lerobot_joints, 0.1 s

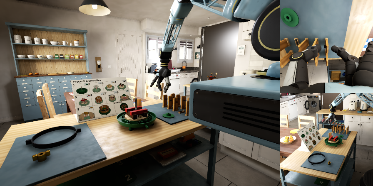R joints 21 52 -7 78 9 49 -23, 801 -332 165, 5 1 -100, 99 -13 4, 31, tips 0 -29 176, 30 125 157, 0 26 178, -30 122 160. Torso joints 610. Camera 8 475 360, 79 -58 -19, -59 -81 -2
{"j1.pos": 20.7, "j2.pos": 52.1, "j3.pos": -6.6, "j4.pos": 77.8, "j5.pos": 9.4, "j6.pos": 48.6, "j7.pos": -23.3, "grip.pos": 21, "thumb_x.pos": 0.0, "thumb_y.pos": -28.6, "thumb_z.pos": 176.0, "index_x.pos": 30.3, "index_y.pos": 124.6, "index_z.pos": 157.0, "middle_x.pos": 0.0, "middle_y.pos": 26.0, "middle_z.pos": 177.7, "ring_x.pos": -30.3, "ring_y.pos": 121.7, "ring_z.pos": 159.6, "t1.pos": 609.6}

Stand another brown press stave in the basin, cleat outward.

{"j1.pos": 22.2, "j2.pos": 54.0, "j3.pos": -6.3, "j4.pos": 74.9, "j5.pos": 8.1, "j6.pos": 49.3, "j7.pos": -26.5, "grip.pos": 21, "thumb_x.pos": 0.0, "thumb_y.pos": -29.3, "thumb_z.pos": 176.1, "index_x.pos": 30.3, "index_y.pos": 124.2, "index_z.pos": 157.5, "middle_x.pos": 0.0, "middle_y.pos": 26.2, "middle_z.pos": 177.7, "ring_x.pos": -30.3, "ring_y.pos": 125.8, "ring_z.pos": 155.7, "t1.pos": 609.7}
